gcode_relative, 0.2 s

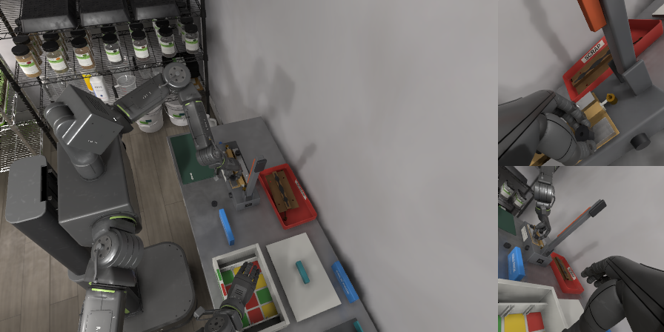R 365 -341 1041, 31 33 -89, 61 65 45, 81, tips 13 -11 103, 18 89 104, 3 89 105, -11 90 102, -24 88 86. L 487 89 934, -1 1 -100, -100 -5 1, 16, tips 14 -25 104, 20 -53 105, 5 -54 105, -9 -35 47, -18 -35 42. Base. Camera 232 -575 1978, 26 54 -80, 93 -35 7

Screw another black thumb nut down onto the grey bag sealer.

T1 G91 G1 X0.2 Y1.1 Z0.3
T2 G91 G1 X0.2 Y1.8 Z-1.3 A-0.1 B0.0 C-25.8 S1.2
